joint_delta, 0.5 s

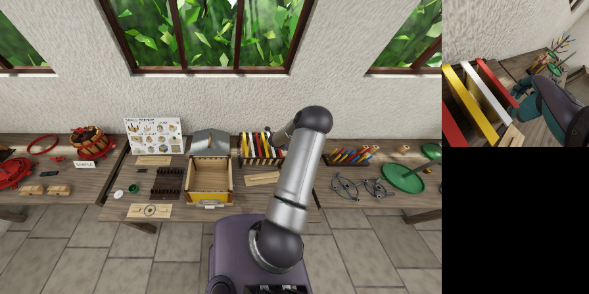R joints 23 63 9 87 77 -31 -39, 628 -239 966, 17 -1 -99, 42 -90 8, 24, tips 15 27 125, 24 66 125, 6 66 126, -10 40 67, -22 39 60. Torso joints 881. Base. Head 0 52. Camera 19 153 1759, 61 0 -79, 0 -100 0

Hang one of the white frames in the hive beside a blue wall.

R448673601113861207206501t500500500i500500500m500500499r500500499l501500500 B500500500
